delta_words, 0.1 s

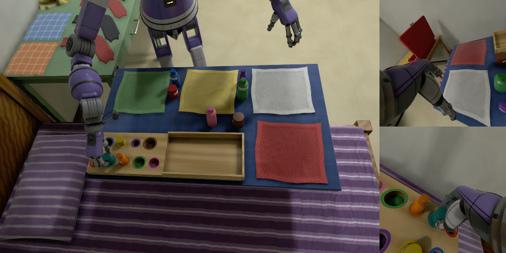R -461 928 436, -3 100 -1, -17 -2 -98, 29, tips 15 23 125, 23 68 125, 7 67 125, -10 43 56. L 249 750 822, 0 100 0, -57 0 82, 96, tips 15 12 123, 21 -106 124, 4 -106 125, -13 -107 122. Base. Camera 992, -12 85 51, 99 13 0

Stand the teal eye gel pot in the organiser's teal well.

R down 3 close 15t501513498i499492498m500496499r500500500 L right 0 B500500500
